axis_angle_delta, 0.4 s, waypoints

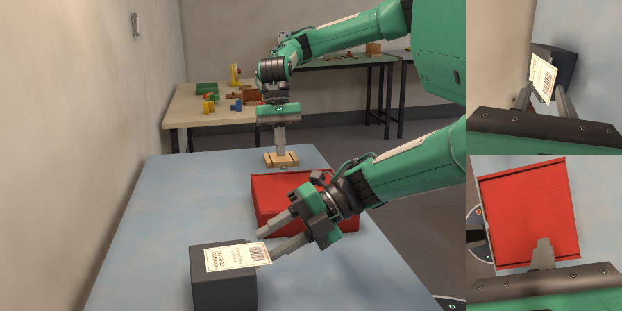R 505 -65 142, 0 34 -94, 100 0 -1, 0. L 580 295 93, 88 9 -46, -46 -4 -89, 40. Base. Camera 645 960 492, -2 -95 -32, -100 4 -6

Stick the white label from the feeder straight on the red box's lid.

right position: 0.0 0.0 0.0; gripper: 0.2
left position: 0.1 0.0 0.0; gripper: 3.2
base: 0.0 0.0 0.0
